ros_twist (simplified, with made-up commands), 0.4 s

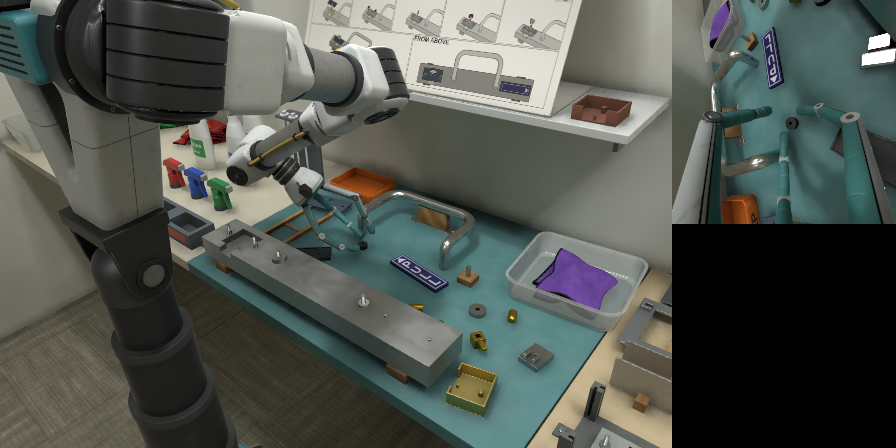R 498 -12 36, 34 -62 -71, -32 63 -71, 43, tips 0 -28 200, 24 14 200, -24 14 199. Base. Camera -242 -655 672, 61 59 -52, 66 -75 -8

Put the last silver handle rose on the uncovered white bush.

twist: {linear: {x: 0.008, y: -0.211, z: 0.058}, angular: {x: 0.52, y: -0.10, z: -0.43}}
gripper: {position: 0.043}
thumb: {thumb_x: 0.000, thumb_y: 0.000, thumb_z: 0.000}
index: {index_x: 0.000, index_y: 0.000, index_z: 0.000}
middle: {middle_x: 0.000, middle_y: 0.000, middle_z: 0.000}
cmd_vel: {linear: {x: 0.000, y: 0.000}, angular: {z: 0.000}}
